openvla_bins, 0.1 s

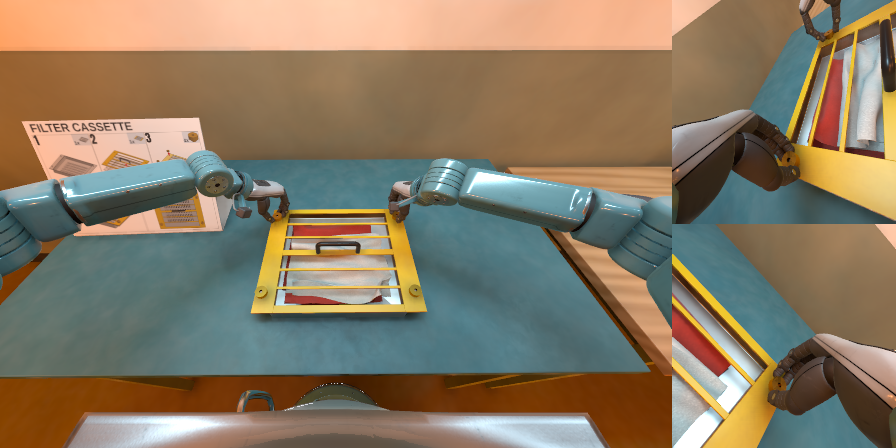R 171 -27 626, 0 65 76, -12 -76 64, 17, tips 15 29 124, 24 61 125, 6 61 125. L -165 -24 626, -1 65 76, -64 59 -50, 17, tips 15 -30 124, 23 -62 126, 7 -60 126. Base. Head 0 50. Camera 520, 0 -64 -77

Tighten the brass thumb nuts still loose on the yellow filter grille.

128 128 128 128 146 150 6 128 128 128 128 128 128 128 128 128 128 128 128 129 147 150 4 128 128 128 128 128 128 128 128 128 128 128 128 128 128
